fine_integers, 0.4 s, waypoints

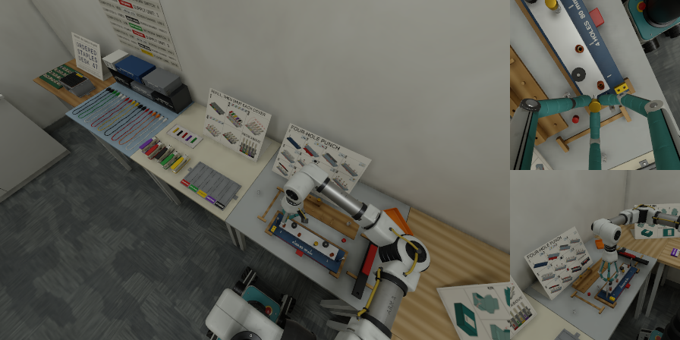R 436 84 139, 0 0 -100, -49 87 0, 13, tips 0 -13 199, 11 7 199, -12 7 199. Base. Camera 93 33 1043, 45 29 -85, 54 -84 0
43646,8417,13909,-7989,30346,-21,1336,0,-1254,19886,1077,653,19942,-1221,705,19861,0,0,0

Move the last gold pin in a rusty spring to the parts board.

53379,10560,13773,-7984,30356,-39,20,0,-463,19587,-50,60,19506,-145,75,19461,-12,-1,0
